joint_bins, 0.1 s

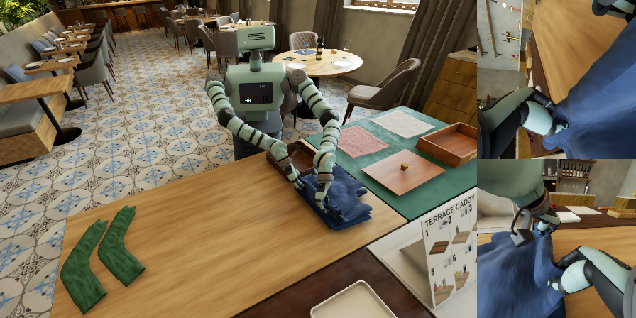R joints 89 4 -91 54 57 -39 128, 580 207 72, 0 64 -77, 99 -10 -9, 4, tips 11 34 104, 17 50 106, 3 51 105. L joints 67 40 -51 53 61 -51 -6, 726 283 71, 31 44 -84, -77 64 5, 5, tips 14 -30 105, 17 -47 106, 4 -48 105. Torso joints 243. Base. Camera 1370 -6 853, -78 -8 -62, -5 100 -6

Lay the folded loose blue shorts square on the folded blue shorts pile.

128 129 128 130 128 127 129 52 128 122 128 127 133 128 127 133 128 129 127 128 126 128 128 127 45 128 133 128 128 123 128 128 123 128 128 128 128 128
